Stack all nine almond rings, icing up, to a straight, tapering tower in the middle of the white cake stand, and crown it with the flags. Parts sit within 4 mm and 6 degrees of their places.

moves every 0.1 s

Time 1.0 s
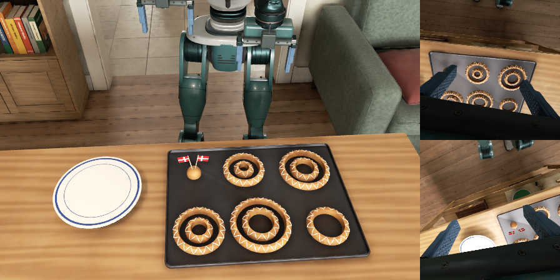C546 R471625464500600500600500495110e399587478 L532636438500600501600500494110e604573458

hold
R500503500 L500503500
R500509500e500509500 L500509500e500509500
R500517500e500517500 L500517500e500517500
R500523500e500522500 L500523500e500522500
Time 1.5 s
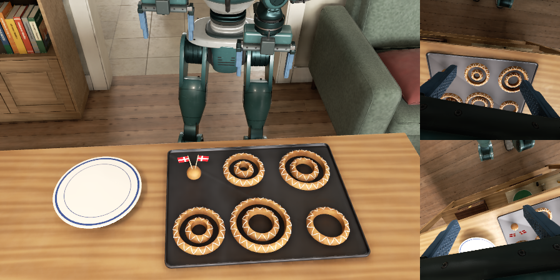C546 R471630464500600500600500495110e399591478 L532642438500600501600500494110e604577458

R500525500e500524500 L500525500e500523499
R500523500e500522500 L500523500e500522499
R500520500e500519500 L500520500e500519500
R500518500e500518500 L500518500e500519500
R500516500e500518500 L500516500e500518501
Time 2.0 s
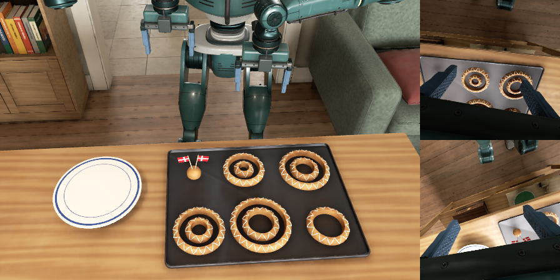C546 R471642464500600500600500495110e399603478 L532653438500600501600500494110e604588458

R500511500e501515500 L500511500e500515501
hold
L500500500
hold
hold
